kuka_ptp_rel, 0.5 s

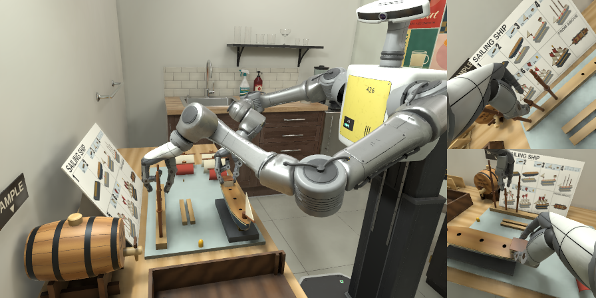R joints 53 50 -56 118 -138 65 -92, 558 -43 104, 0 45 -89, 100 -2 -2, 13, tips 15 31 134, 19 72 136, 7 49 68, -11 47 60. L joints 61 30 -51 87 33 -79 51, 785 94 155, 5 5 -100, -99 12 -4, 17, tips 15 -28 134, 16 -74 135, 7 -47 80, -11 -44 71. Torso joints 752. Base. Camera 721 843 536, -15 -93 -34, -99 15 2

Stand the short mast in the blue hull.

R: GRIP(0.0)
L: PTP_REL {A1 -0.34, A2 -0.28, A3 -0.20, A4 -0.53, A5 -0.41, A6 0.59, A7 -0.03}
L: GRIP(16.3)
